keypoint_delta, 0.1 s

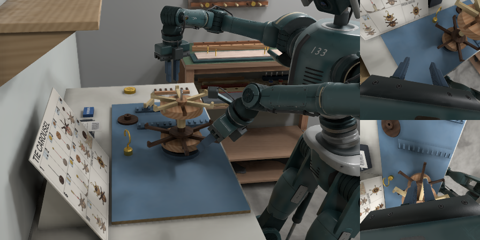R -23 519 1375, 0 100 0, 85 0 52, 17. L 77 560 1002, -52 78 35, 56 1 83, 52. Base. Camera 756, 0 44 90, 100 -1 0

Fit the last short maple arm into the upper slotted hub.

R491506518505500495497500505 L500500500 B500500500
